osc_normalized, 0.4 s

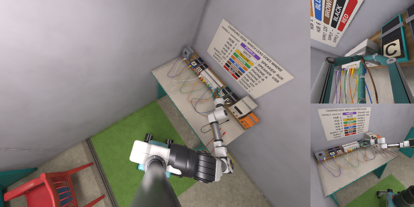R 694 -418 107, 95 2 -32, -32 0 -95, 7, tips 0 -10 199, 9 5 200, -8 5 199. Base. Camera 29 2 1141, 35 9 -93, 24 -97 -1

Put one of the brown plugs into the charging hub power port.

[-0.054, 0.034, 0.010, -0.013, -0.048, -0.093, 0.97, 0.000, 0.024, -0.013, -0.032, -0.018, -0.019, 0.024, -0.016, -0.014, 0.000, 0.000, 0.000]
